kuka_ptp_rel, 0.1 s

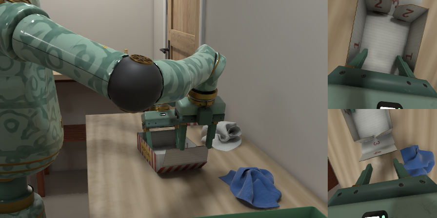R joints 69 46 -73 100 111 -97 -9, 466 -191 108, -2 23 -97, 100 -1 -2, 60. L joints 50 23 -66 91 86 -84 -6, 444 15 17, 3 -43 -90, -100 -6 0, 80. Torso joints 390. Base. Camera 144 -1097 443, 25 94 -25, 97 -25 1

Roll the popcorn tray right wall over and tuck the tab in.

R: PTP_REL {A1 -2.55, A2 0.32, A3 1.35, A4 -1.83, A5 -0.03, A6 2.89, A7 -5.10}
